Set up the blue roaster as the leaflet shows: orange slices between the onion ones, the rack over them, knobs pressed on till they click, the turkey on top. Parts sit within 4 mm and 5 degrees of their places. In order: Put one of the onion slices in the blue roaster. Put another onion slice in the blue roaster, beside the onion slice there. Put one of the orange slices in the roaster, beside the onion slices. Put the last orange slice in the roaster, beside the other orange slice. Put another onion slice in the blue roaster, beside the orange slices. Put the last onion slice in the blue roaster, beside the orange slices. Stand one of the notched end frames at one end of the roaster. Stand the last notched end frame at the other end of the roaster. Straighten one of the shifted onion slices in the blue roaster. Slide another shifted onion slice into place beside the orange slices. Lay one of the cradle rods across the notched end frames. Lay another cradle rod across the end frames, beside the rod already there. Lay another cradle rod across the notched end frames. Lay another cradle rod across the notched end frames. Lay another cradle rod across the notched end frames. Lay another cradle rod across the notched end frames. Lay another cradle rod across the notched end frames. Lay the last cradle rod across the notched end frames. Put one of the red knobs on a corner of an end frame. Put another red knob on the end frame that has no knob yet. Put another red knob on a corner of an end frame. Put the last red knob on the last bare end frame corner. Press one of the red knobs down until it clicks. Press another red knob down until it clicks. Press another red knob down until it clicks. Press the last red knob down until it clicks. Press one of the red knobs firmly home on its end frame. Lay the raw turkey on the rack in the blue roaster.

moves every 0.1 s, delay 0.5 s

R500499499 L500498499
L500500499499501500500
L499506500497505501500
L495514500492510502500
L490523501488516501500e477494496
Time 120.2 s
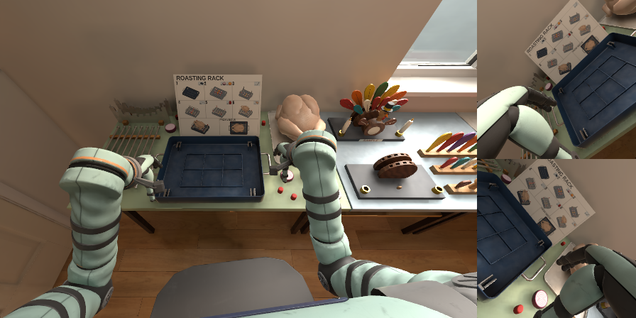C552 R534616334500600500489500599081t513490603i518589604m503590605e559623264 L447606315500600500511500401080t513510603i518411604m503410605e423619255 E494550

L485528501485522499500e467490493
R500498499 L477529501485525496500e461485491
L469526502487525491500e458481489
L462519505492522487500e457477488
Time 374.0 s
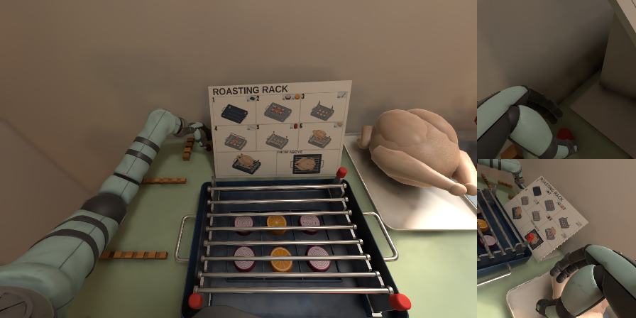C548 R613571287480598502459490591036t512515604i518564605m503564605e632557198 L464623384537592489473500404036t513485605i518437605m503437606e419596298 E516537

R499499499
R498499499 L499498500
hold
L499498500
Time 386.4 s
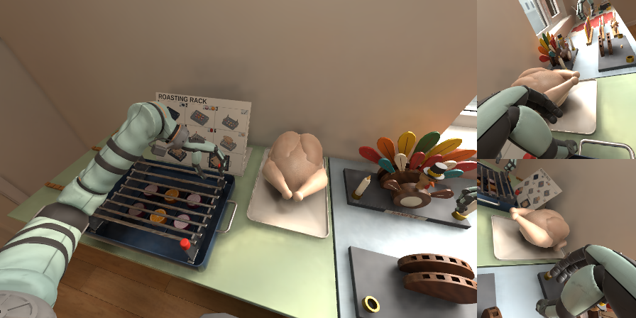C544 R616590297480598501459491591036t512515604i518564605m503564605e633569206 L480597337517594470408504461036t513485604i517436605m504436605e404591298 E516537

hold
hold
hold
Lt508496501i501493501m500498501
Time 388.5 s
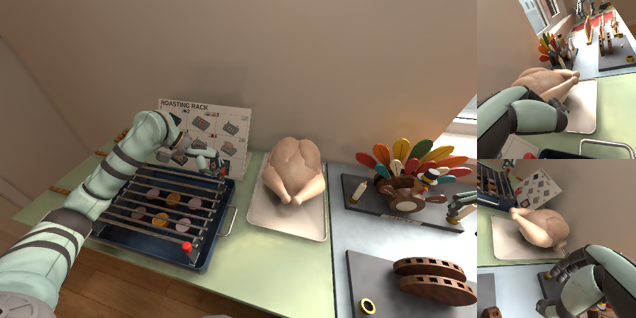C543 R616594298480598501459491591036t512515604i518564605m503564605e632571207 L481600338517594470408504461000t527451572i514451607m505462572e405593298 E516537

L501513526508497505500t499501499
L502520535511496507500
L503524540513495508500e525509506
L503525541514495509500e526510505
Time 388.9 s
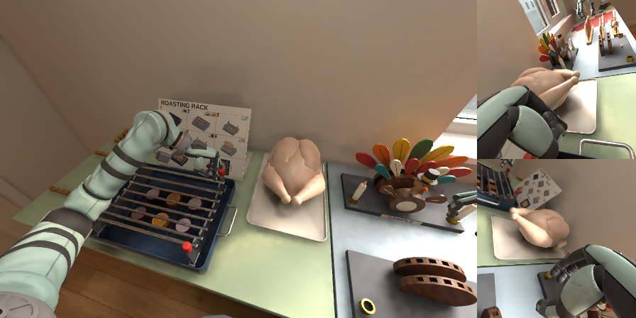C543 R616594298480598501459491591036t512515604i518564605m503564605e632571207 L481600339517594471408504461000t519462568i514458605m505463563e405593298 E516537

L502522534512495508500e522509504
L501519525510496505500
L500514514507498503500
L499511504
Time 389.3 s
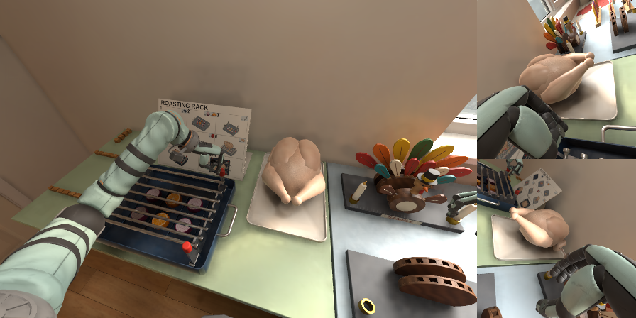C543 R616594298481598501459491591036t512515604i518564605m503564605e632571207 L482608352510598484410502457000t518463567i514460604m505463563e411594300 E516537

L499510500
L499510499i500499500
L498510499i500499501
Li500498501
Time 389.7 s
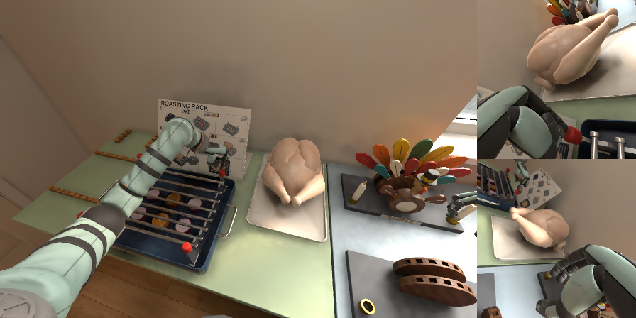C543 R616594298480598501459491591036t512515604i518564605m503564605e632572207 L482617366501600498412500452000t518463567i514460605m505463563e420598302 E516537

L497506499i499497501
L497501499i499497501
R498498500 L497496499
L498492498
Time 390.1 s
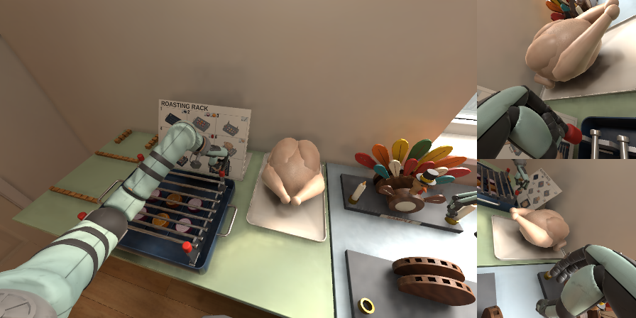C543 R616594298480598501459491591036t512515604i518564605m503564605e632572208 L483621368501600501413501451000t518463567i515461604m505463563e421600302 E516537

L497489491500504500500
L495490482500510500500
L492492474500514500500
L490495468500517500500
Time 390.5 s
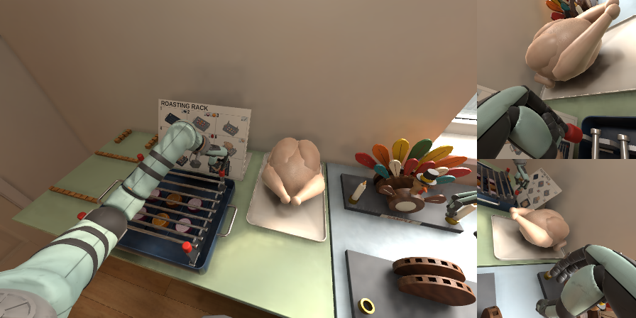C543 R616594298480598501459491591036t512515604i518564605m503564605e632572208 L482620368500600500413500451000t518463567i515461604m505463563e421599302 E516537

L490496466499519500500e485502489
L490497466499519500500
L490497466499519500500
L490496466499520500500
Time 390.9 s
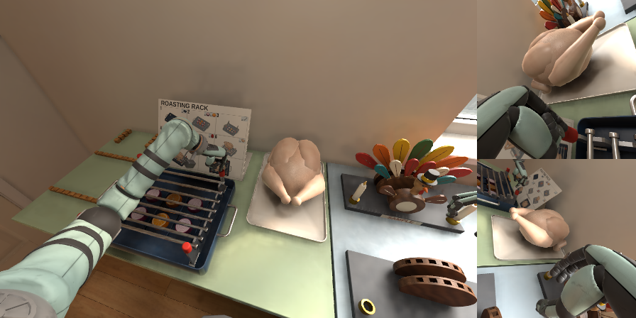C543 R616594298480598501459491591036t512515604i518564605m503564605e632572207 L481617362500600501408500460000t518463567i514459605m505463563e418598301 E516537

L490496466499520500500
L490497465499519500500e487498491
L490497465498519500500e488498491
L489496466498520500500e487495493
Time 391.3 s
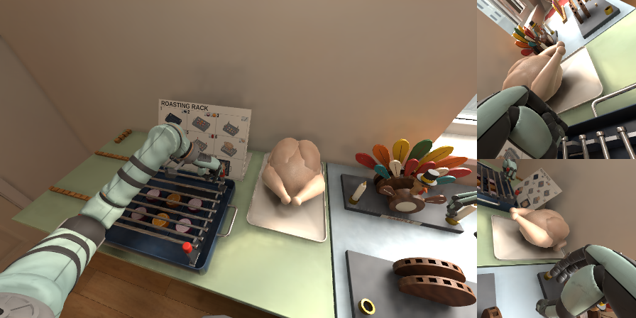C543 R616594298480598501459491591036t512515604i518564605m503564605e632572207 L478616350500600501401500483000t518463567i514459605m505463563e411599296 E516537

L490496466499520500500
L490497466499519500500
L490497465499519500500
L490497465499520500500
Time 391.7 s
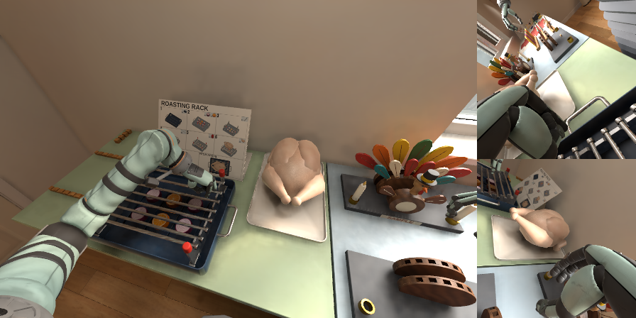C543 R616594298480598501459491591036t512515604i518564605m503564605e632572207 L473615333500600501401500516000t518463567i514459605m505463563e403598292 E516537

L490496465499520500500e491495494
L490497466499519500500e492496494
L492507474499515500500e495501492
L495518483499509500500e500509489
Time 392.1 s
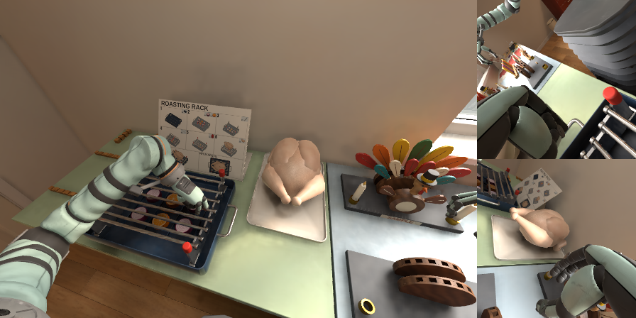C543 R616594298480598501459491591036t512515604i518564605m503564605e632572207 L469614318500600501410500543000t518463567i514459605m505463563e397595288 E516537

L497518491499505500500e502511491
L499513496e503509494
L499511499e503508495
L499510500i500501500e503507495
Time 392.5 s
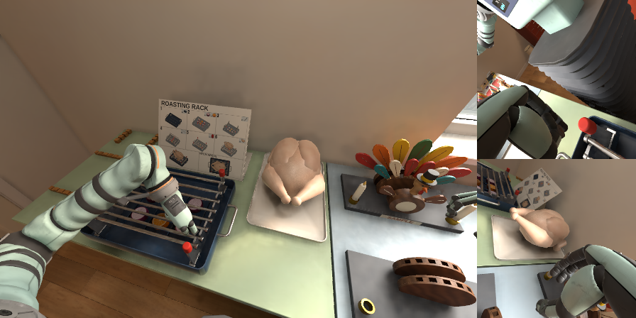C543 R616594298480598501459491591036t512515604i518564605m503564605e632572208 L465613304500600501426499567000t518463567i514459605m505463563e392593285 E516537

L498511501i500501500
L497509502i500497501
L496505503
L496501503i499495502
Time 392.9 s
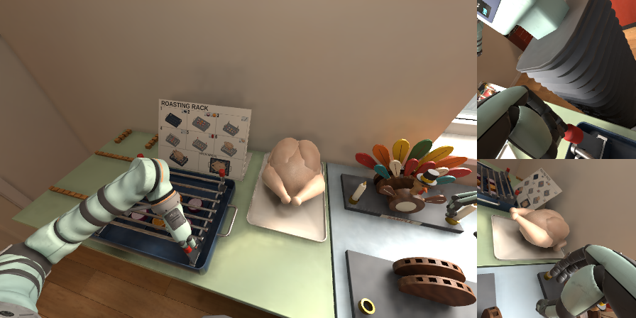C543 R616594298480598501459491591036t512515604i518564605m503564605e632572208 L464620301501600500430501572000t518463567i514460604m505463563e392597281 E516537

L497496502i499494502
L498492500
L499492498i499497501
L500495498i500499501
